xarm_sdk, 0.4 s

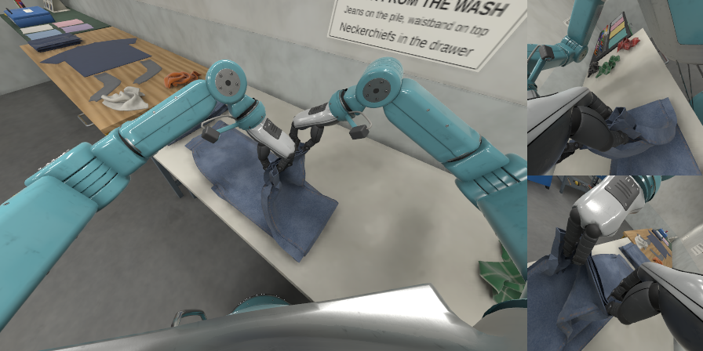R 481 -167 1039, 1 0 -100, 58 81 1, 0, tips 17 45 122, 19 58 126, 4 53 123. L 410 -77 1039, -1 0 -100, 40 92 0, 0, tips 15 -35 125, 22 -49 125, 2 -47 126. Base. Head -8 52. Camera 131 -10 1388, 61 -9 -79, -14 -99 0
right.set_servo_cartesian([481.0, -166.6, 1038.9, 179.7, 0.3, 144.3])
right.set_gripper_position(0)
right.move_thumb(16.7, 44.6, 122.4)
right.move_index(19.2, 57.8, 126.0)
right.move_middle(4.0, 52.7, 123.5)
left.set_servo_cartesian([409.8, -77.4, 1039.1, 179.9, -0.4, 156.2])
left.set_gripper_position(0)
left.move_thumb(15.5, -34.9, 125.2)
left.move_index(21.5, -49.3, 125.3)
left.move_middle(2.2, -47.2, 125.5)
base.move(0.0, 0.0, 0.0)
head.move(-8.0, 52.0)

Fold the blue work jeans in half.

right.set_servo_cartesian([471.6, -173.1, 1038.5, 179.7, 0.3, 144.8])
right.move_thumb(19.0, 67.0, 110.9)
right.move_index(19.6, 35.9, 116.2)
right.move_middle(4.6, 46.3, 120.1)
left.set_servo_cartesian([399.4, -82.9, 1039.7, 179.9, -0.4, 156.8])
left.set_gripper_position(5)
left.move_thumb(18.6, -67.5, 110.3)
left.move_index(18.1, -27.0, 114.1)
left.move_middle(5.3, -37.6, 119.7)
base.move(10.9, 8.4, -0.2)
